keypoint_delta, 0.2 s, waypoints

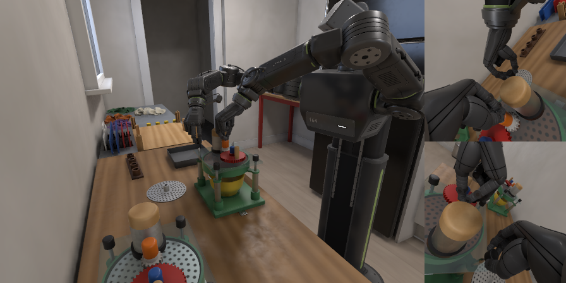R -61 280 801, -1 100 0, -19 0 -98, 11, tips 12 27 104, 21 50 105, 4 51 105, -8 35 47, -18 35 43. L 32 255 749, -1 100 0, 99 0 16, 0, tips 12 -34 105, 20 -40 105, 5 -40 104, -9 -36 47, -18 -35 43. Base. Camera 480, -2 34 94, 100 5 0

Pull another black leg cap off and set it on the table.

R498500499498501490502501511t502516494i498490496m500491496r500500500l501499500 L498512499501501499501501499t501489496i499504498m500503499r500500500l500500500 B500500500
